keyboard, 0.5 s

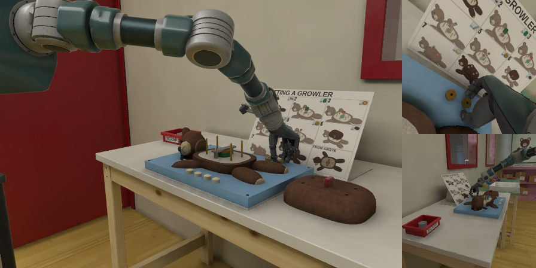R 258 292 976, 0 100 -1, 80 1 60, 34, tips 15 22 124, 24 71 125, 6 71 125, -10 40 66, -21 39 60. Base. Camera 308, 0 20 98, 100 2 0

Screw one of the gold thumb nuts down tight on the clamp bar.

> x12 thumb 0 6 0 index 0 -7 0 middle 0 -8 0
